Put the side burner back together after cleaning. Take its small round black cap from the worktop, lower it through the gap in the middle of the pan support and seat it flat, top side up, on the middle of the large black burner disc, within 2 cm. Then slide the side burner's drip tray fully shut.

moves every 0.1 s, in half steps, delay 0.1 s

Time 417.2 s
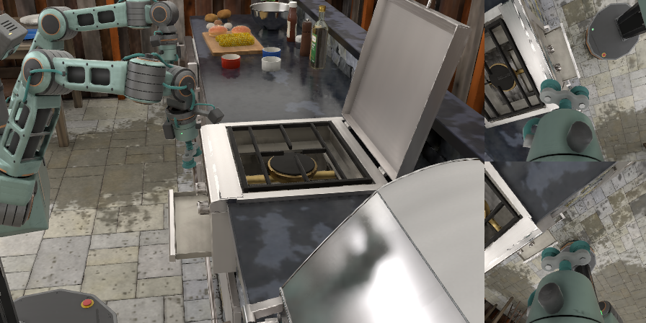C530 R475647501513599507481509402040e399599513 L451637606506598480412514545040e366601629

hold
R507502496500502497500
R518506487502506493500
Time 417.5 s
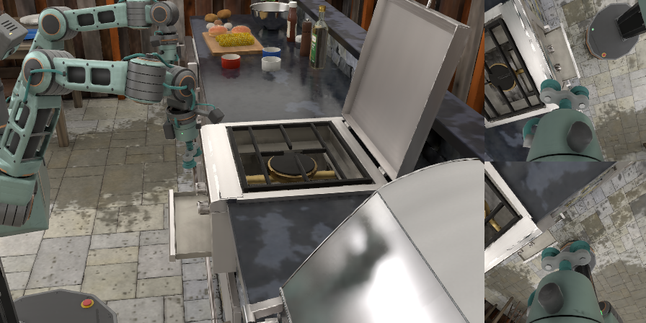C530 R476647501514599507480510403040e399600513 L451637606506598480412514545040e366601629

R537514475502514487500
R557522462503520479500
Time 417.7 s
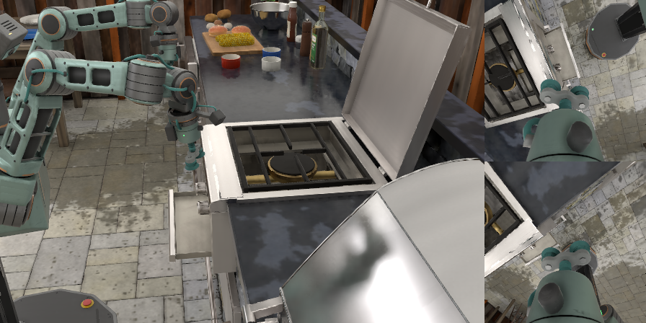C530 R479648499518598507477511403040e401600513 L451637606506598480412514545040e366601629

R569526454503524473500e523514511
R574526450504526472500e525516507
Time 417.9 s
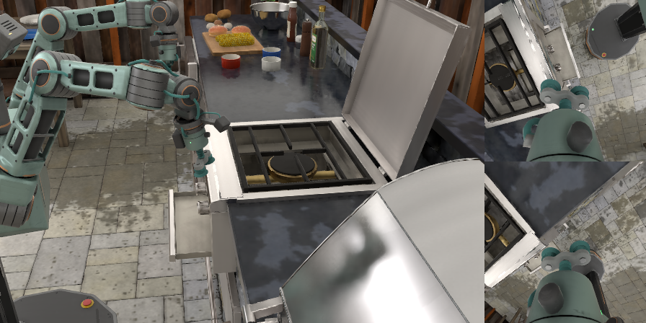C530 R486651494527596507470515406040e403602515 L451637606506598480412514545040e366601629

R572526449504528472500
R572526449503528470500
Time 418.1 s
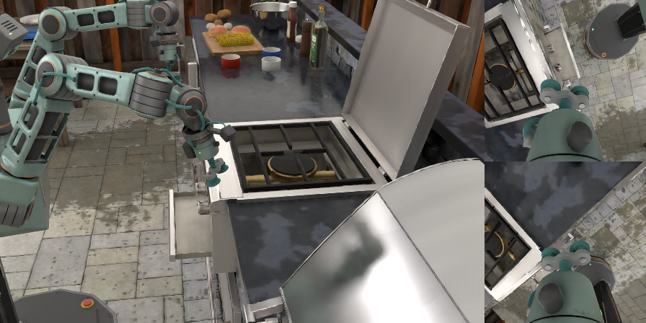C530 R496655488539592505460521411040e407604514 L451637605506598480412514545040e366601629

R572528452503526470500
R574526450503526470500
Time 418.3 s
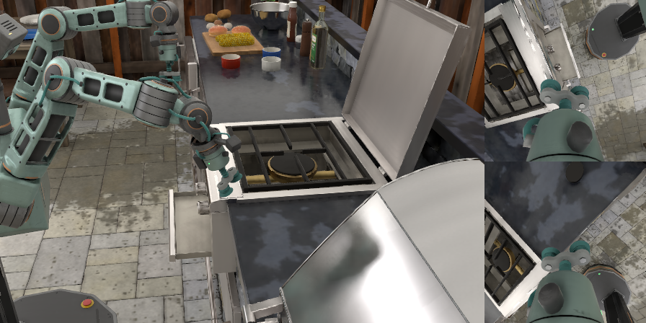C530 R504658483548587502455527415040e410606514 L451637606506598480412514545040e366601629

R572528452504526472500e532522488
R572530452504526472500e532522488
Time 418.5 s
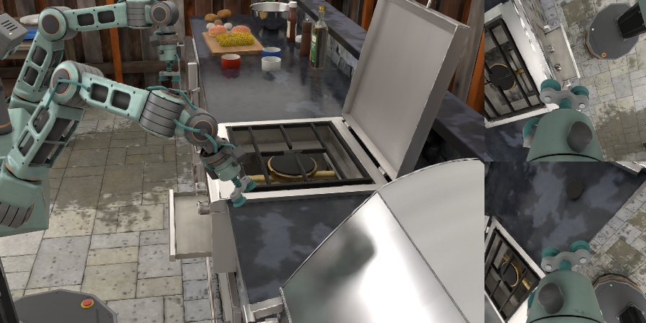C530 R509660479554584499451531419040e414609513 L451637606506598480412514545040e366601629

R572534452505528469500
R571538453505528469500
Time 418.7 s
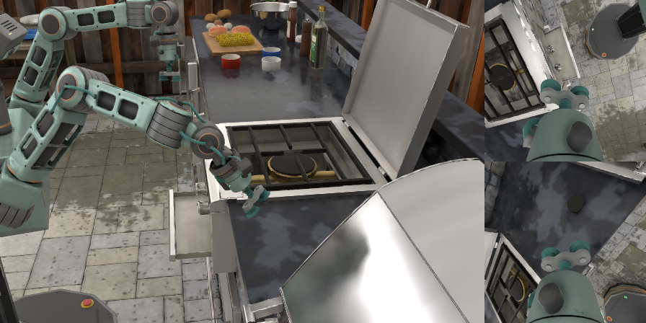C530 R517663474562578495447538424040e418611512 L451637605506598480412514545040e366601629

R568542456504526472500
R568546456504526472500
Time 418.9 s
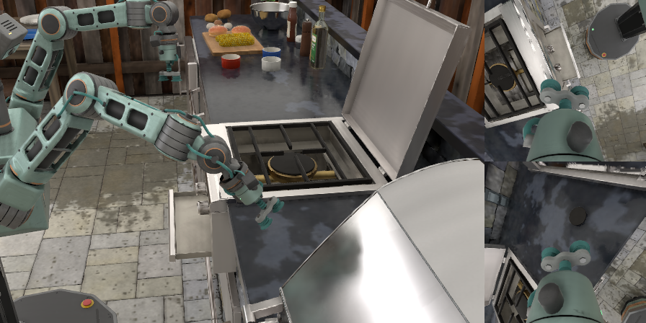C530 R526669468570570489443546432040e422615511 L451637606506598480412514545040e366601629

R563550457503526470500
R562554458503528470500
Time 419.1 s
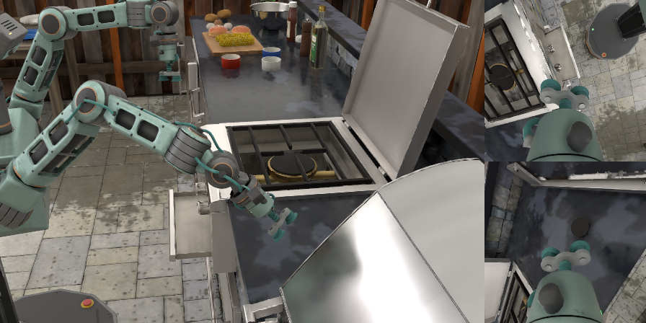C530 R531673464575565485442551436040e427620510 L451637605506598480412514545040e366601629

R551548468503520479500
R537538478501510489500
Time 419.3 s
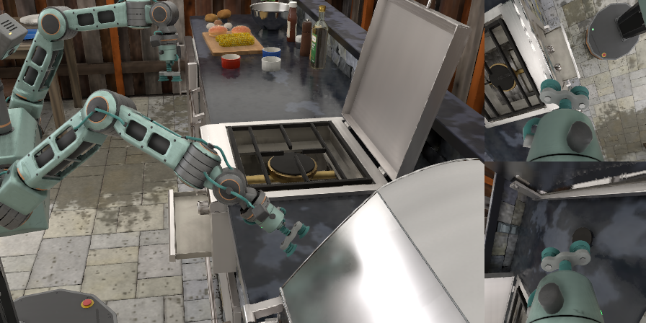C530 R537678461578559479442556441040e431625509 L451637606506598480412514545040e366601629

R519524486
hold
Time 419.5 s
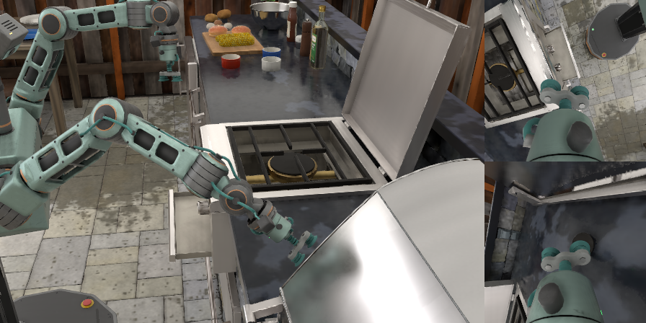C530 R539681459579558478442557442040e433628508 L451637605506598480412514545040e366601629

hold
hold
